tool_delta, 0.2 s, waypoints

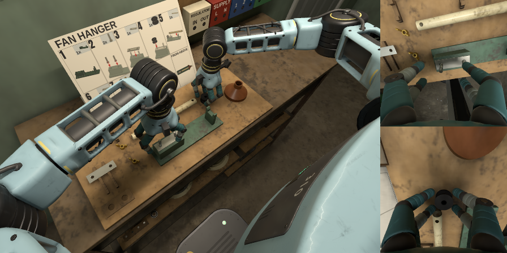R 85 585 509, 0 100 -1, 63 0 -78, 32, tips 19 -24 131, 19 24 131, -19 24 131, -19 -24 131. L -54 508 284, 0 100 1, 89 0 46, 69, tips 19 42 131, 19 -43 131, -19 -42 131, -19 41 131. Base. Camera 625, 4 84 54, 100 -5 0

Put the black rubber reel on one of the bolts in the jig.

R499500507500500500497t500503500i500497500m500497500r500503500 L514432497499500561479t500488500i500511500m500511500r500488500 B500500500
